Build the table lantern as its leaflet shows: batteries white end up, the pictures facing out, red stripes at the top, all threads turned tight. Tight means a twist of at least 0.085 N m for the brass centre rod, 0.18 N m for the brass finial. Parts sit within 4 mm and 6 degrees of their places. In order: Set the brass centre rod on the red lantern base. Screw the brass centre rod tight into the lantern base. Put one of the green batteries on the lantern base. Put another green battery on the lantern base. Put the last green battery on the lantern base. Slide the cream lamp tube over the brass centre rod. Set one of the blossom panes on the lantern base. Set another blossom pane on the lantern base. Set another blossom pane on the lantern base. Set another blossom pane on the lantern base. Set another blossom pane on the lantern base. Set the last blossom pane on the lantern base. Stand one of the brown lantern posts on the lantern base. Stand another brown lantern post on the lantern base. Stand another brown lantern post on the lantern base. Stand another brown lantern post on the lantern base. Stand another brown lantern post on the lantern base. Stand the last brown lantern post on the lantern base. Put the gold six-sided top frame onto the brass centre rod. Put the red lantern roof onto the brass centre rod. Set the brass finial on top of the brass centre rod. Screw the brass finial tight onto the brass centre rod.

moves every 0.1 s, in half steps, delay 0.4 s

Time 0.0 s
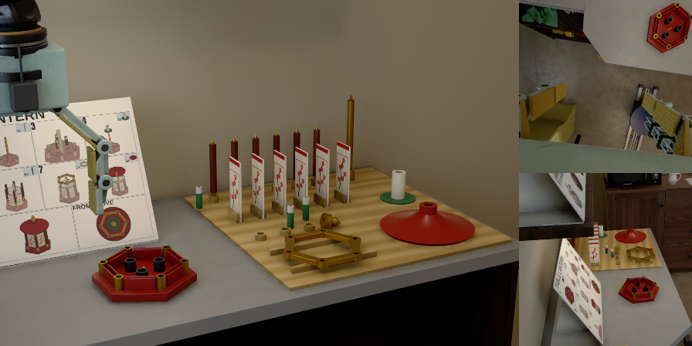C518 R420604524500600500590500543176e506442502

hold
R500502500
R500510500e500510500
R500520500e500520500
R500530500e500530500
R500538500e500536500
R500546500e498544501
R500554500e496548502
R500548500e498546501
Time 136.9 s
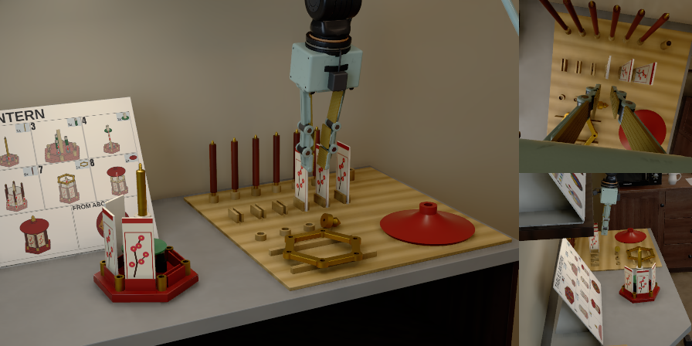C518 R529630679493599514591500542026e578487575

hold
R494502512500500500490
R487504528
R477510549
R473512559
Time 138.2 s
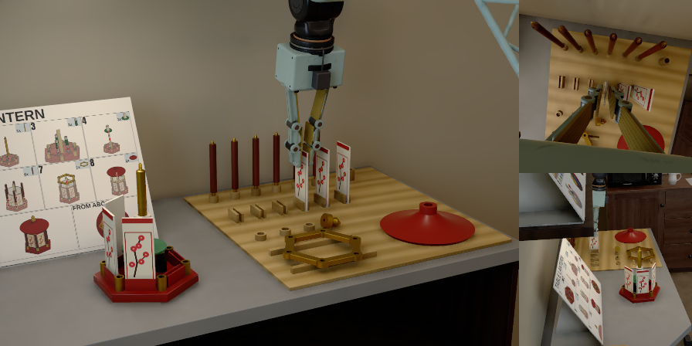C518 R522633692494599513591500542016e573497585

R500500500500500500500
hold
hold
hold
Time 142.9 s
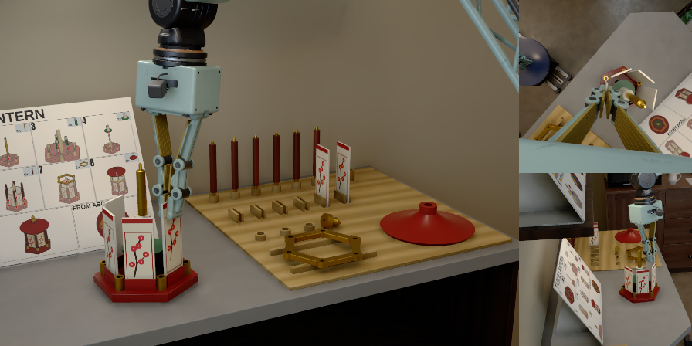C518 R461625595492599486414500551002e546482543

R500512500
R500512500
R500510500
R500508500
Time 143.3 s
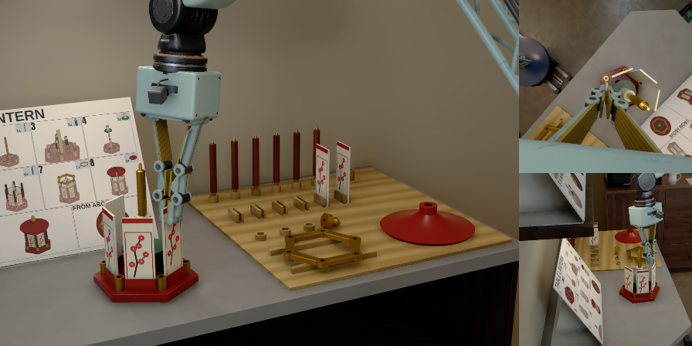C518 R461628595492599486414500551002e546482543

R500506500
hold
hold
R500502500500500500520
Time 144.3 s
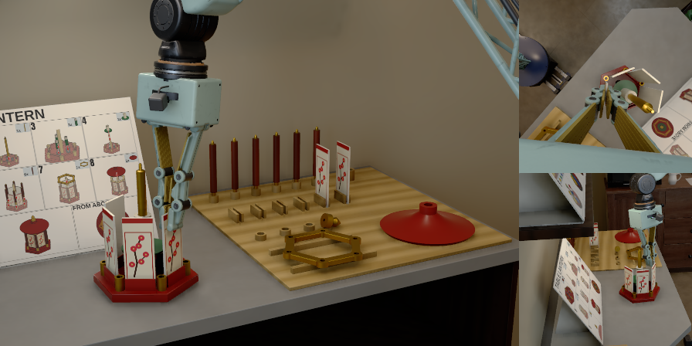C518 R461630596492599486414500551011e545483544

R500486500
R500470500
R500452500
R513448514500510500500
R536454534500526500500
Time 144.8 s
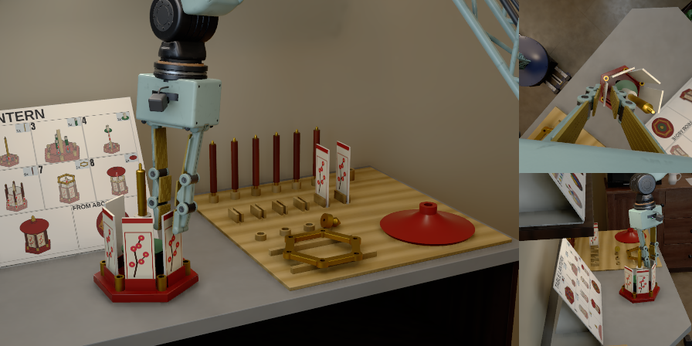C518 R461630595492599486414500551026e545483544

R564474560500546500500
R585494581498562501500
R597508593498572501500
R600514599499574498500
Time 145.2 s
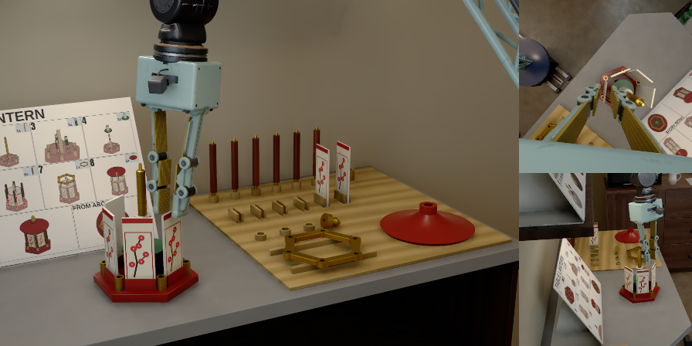C518 R463621597491599487417499555026e551479542

R599512597501574497500
R599514597503574496500
R601514596503574496500
R598514595503574496500
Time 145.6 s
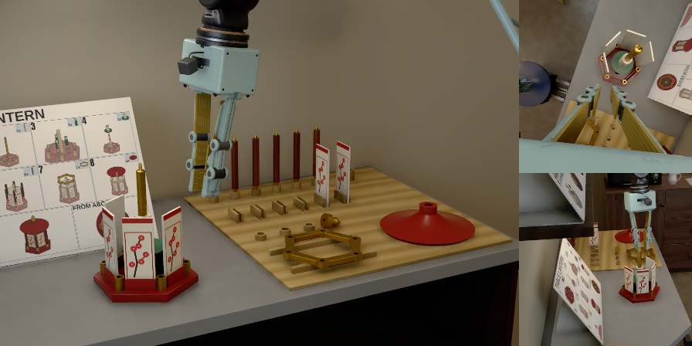C518 R478619612486599490444500583026e560476546

R601514596503574496500
R599514597503574496500
R599514597503574496500
R599514597505574496500
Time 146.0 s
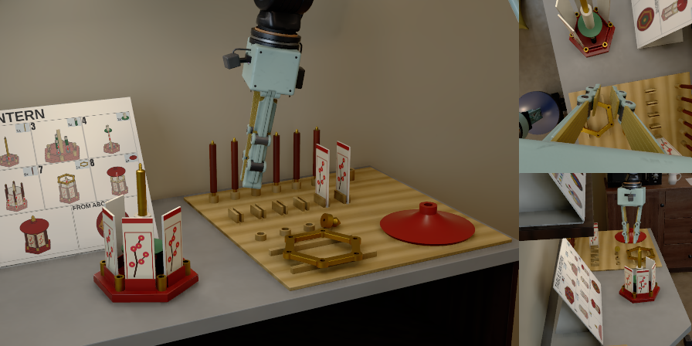C518 R498622632483599498494501600026e571475553

R598514595505572496500
R599514597505574496500
R583516596503566496500
R555514593503550496500
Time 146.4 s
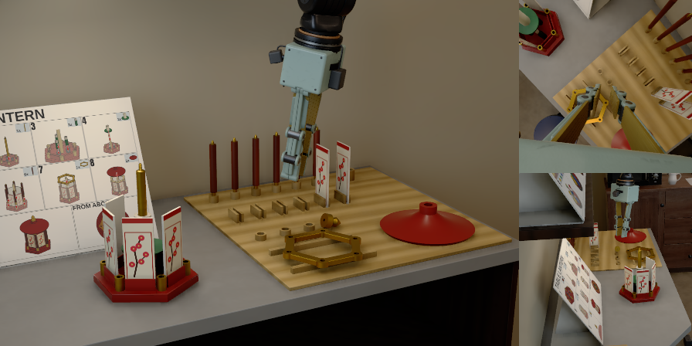C518 R521625654485599506552503586026e581477563

R523514577505530496500
R500510555505514496500
R490504531
hold
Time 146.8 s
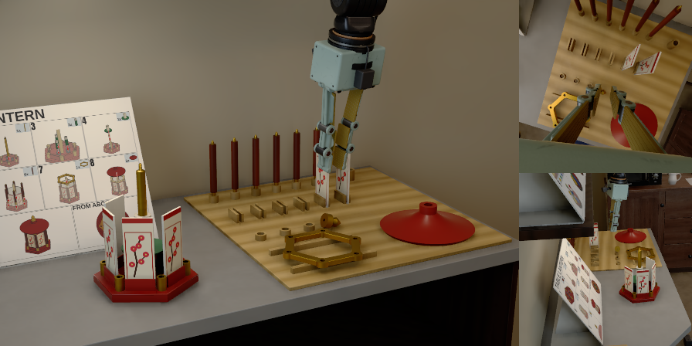C518 R540628674490599512586503551026e586483573

hold
hold
hold
hold
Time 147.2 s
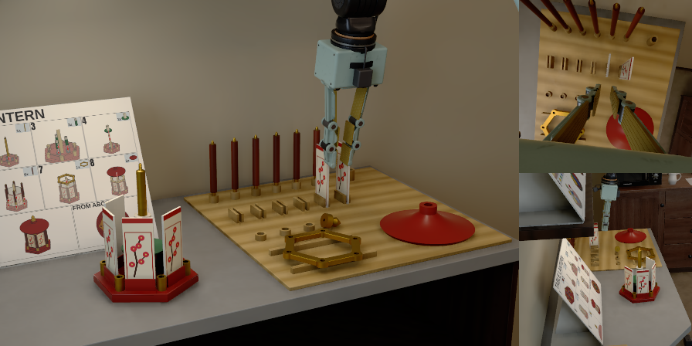C518 R541630684493599513591501542026e585487578

R493504514500500500490
R487506528
R476512547
R472512558
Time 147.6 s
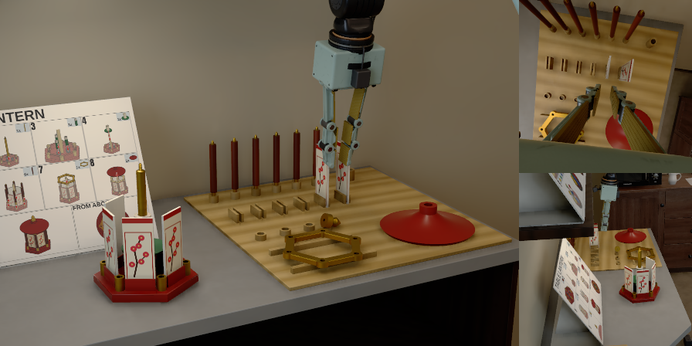C518 R541630684493599514590500543026e584487578

R475512554
R483508539
R492502520
hold
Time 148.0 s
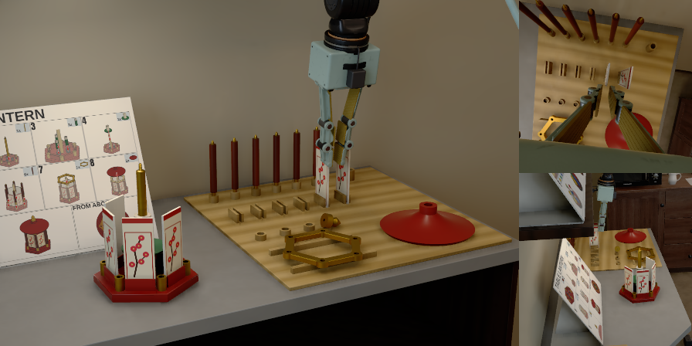C518 R537631691493599514590500543016e581493584

hold
hold
R500500500503500501484
hold
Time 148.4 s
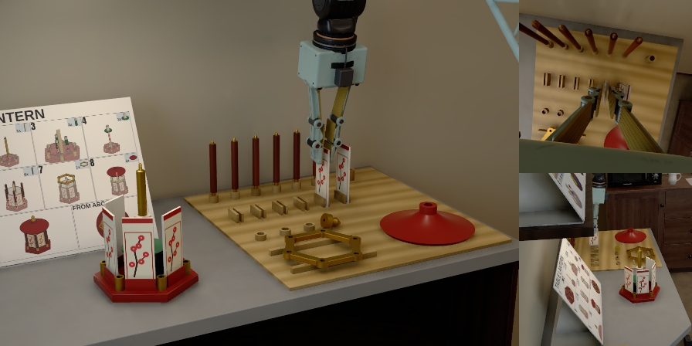C518 R534633698494599513590500543016e579498588

R500500500500500500500
hold
hold
hold
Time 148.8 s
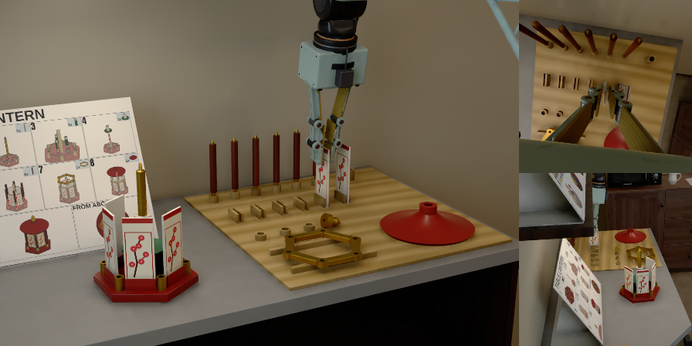C518 R534633698493599514590500543016e580497588

hold
hold
R500478500
R494458496500504500500
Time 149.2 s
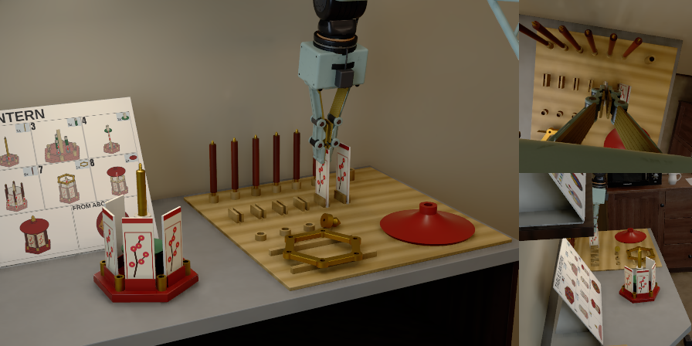C518 R534633698493599514590500543002e580497588

R474450477500518500500
R446464457500534500500
R426478438499548498500
R415488428499556498500
R409494426499558498500
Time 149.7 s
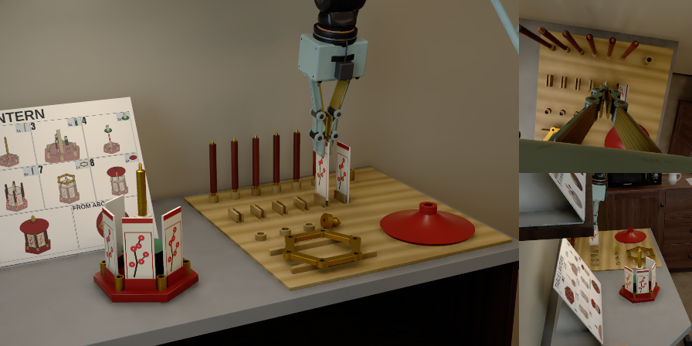C518 R533627697493599515591500541003e580495586

R411494425498558501500
R411496425498558501500
R410494423496560502500
R406494423498562501500
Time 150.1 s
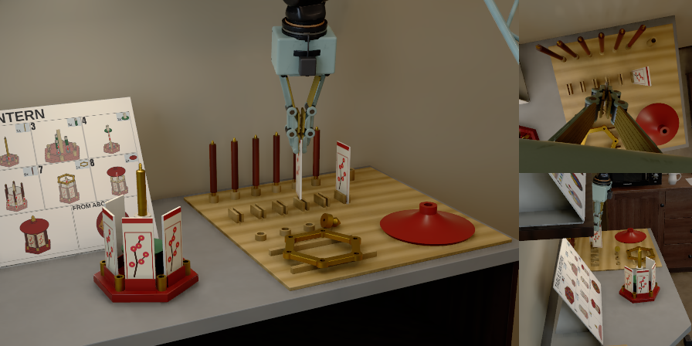C518 R516623682500599517600500501002e569490575

R408496422498562501500
R404494419498564501500
R403492418496566502500
R398494416496566502500
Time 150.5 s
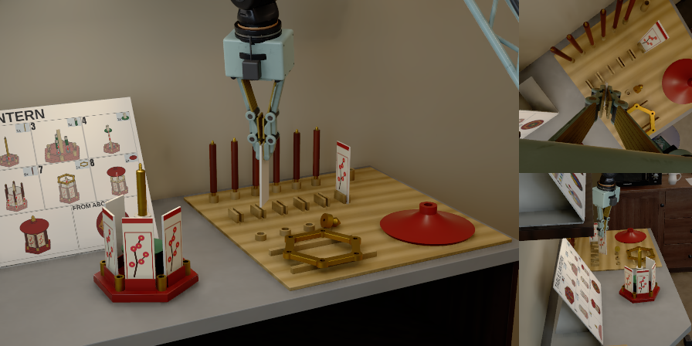C518 R497622666506599516591501458002e557490567

R398496416496566502500
R400496415498566501500
R400494415498568501500
R402496416498564501500
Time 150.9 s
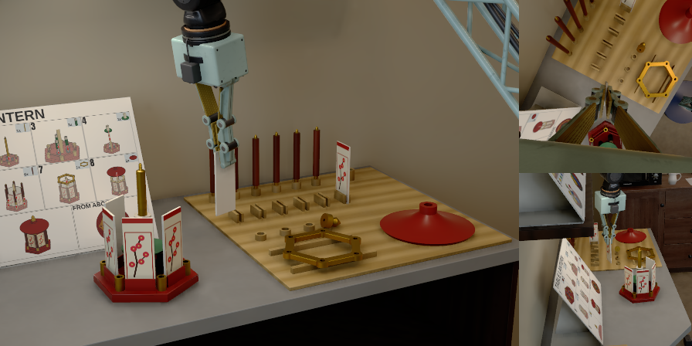C518 R477620649513599511562501421002e543494561

R418508420496554502500
R439518427497540504500
R467524449497522504500
R487520468497510504500
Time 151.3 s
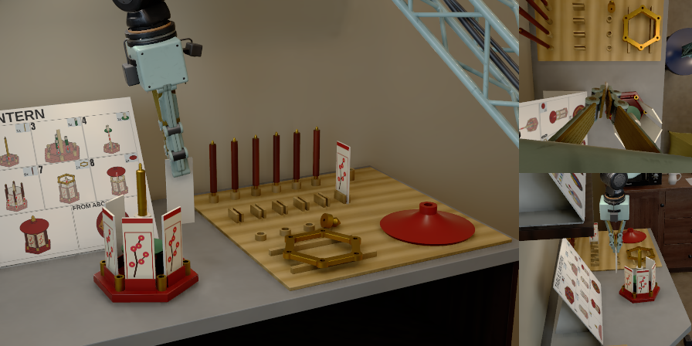C518 R459619633516599505524501403002e533499557

R498512487
hold
hold
hold
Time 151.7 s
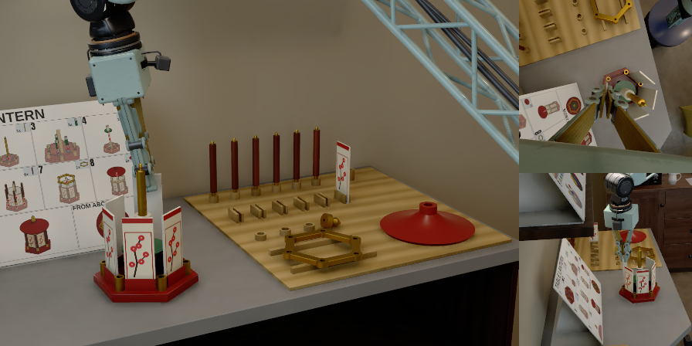C518 R448623619517599501499501400002e524504552

hold
hold
hold
hold
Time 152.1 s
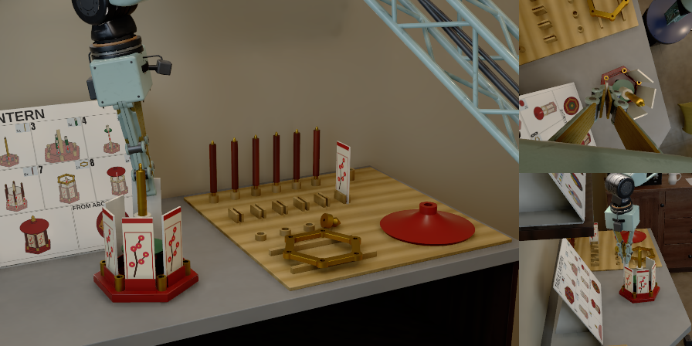C518 R448623619516599500499500400002e525503552

R502502499
R501504497
R501508497
R500510500
R500512500
R500512500
R500512500
R500512500
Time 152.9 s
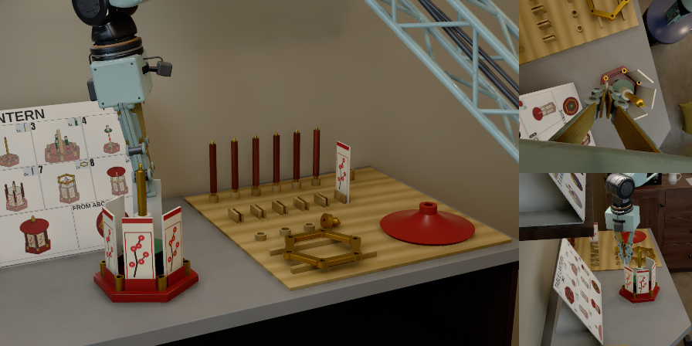C518 R448624619516599500499500400002e525504552

R500512500
R500510500
R500510500
R500510500
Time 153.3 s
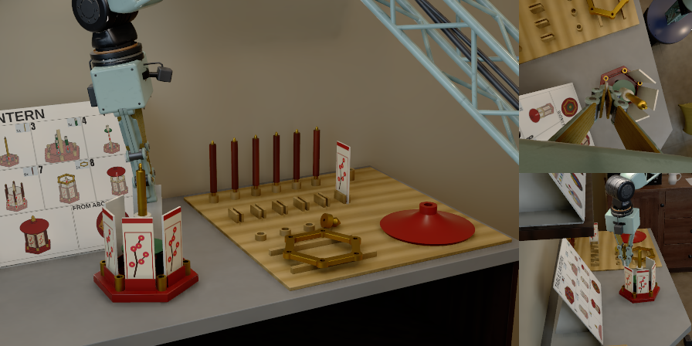C518 R448627619516599500499500400002e524504553

R500510500
R500508500
hold
hold
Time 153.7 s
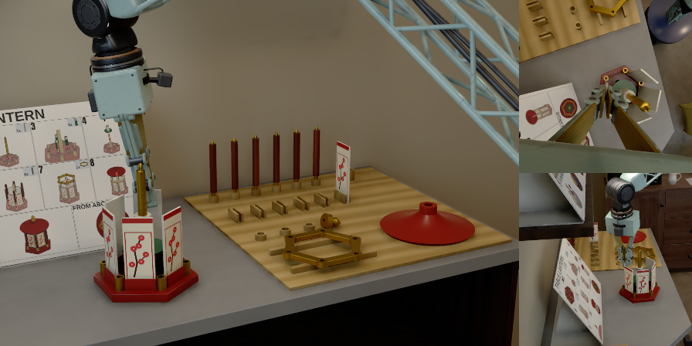C518 R448629619516599500499500400002e524505553

R500504500500500500520
hold
hold
hold
hold
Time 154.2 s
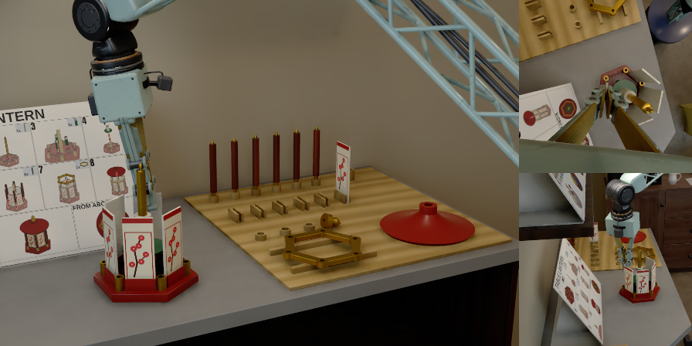C518 R448630619516599500499500400002e523505553

hold
R500498500
R500490500
R500476500
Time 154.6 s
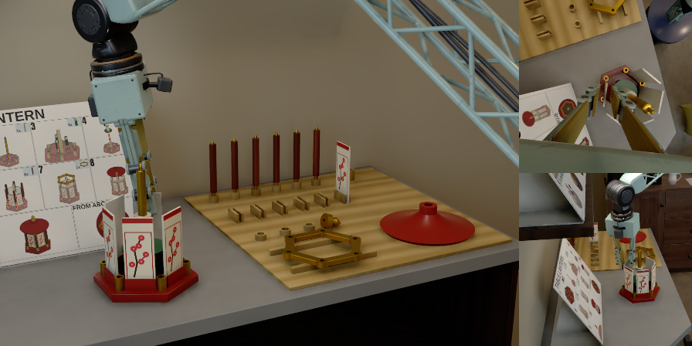C518 R448631619516599500499500400026e523505553

R500458500
R506448504500496500500
R534448519500482500500
R566456537500466500500
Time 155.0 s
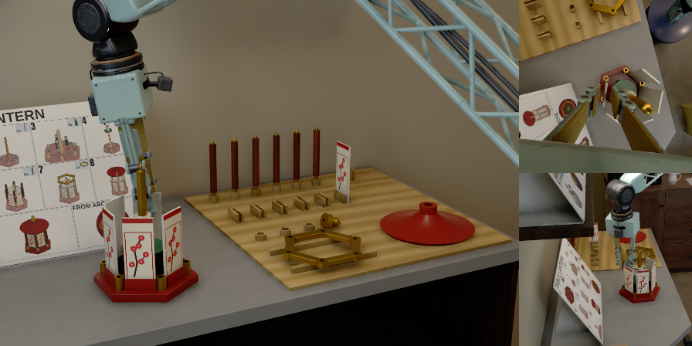C518 R448630619516599500499500400026e524505553

R595474557500450500500
R608492564500442500500
R615506565499440498500
R615508565501440497500
